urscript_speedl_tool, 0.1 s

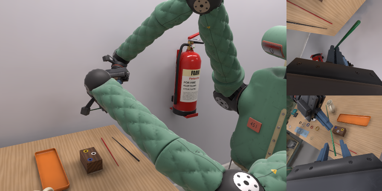R -129 330 978, -15 64 -75, -90 22 37, 35. L -150 356 879, -6 70 72, -72 -53 45, 4. Camera 579, 1 32 95, 100 -3 0

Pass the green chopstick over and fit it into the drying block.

speedl(in_tool([-0.005, 0.064, -0.041, -0.29, 0.15, -0.08]), a=5) # right
rq_move(173) # right
speedl(in_tool([0.075, -0.023, -0.100, -0.17, 0.49, 1.07]), a=5) # left
rq_move(254) # left
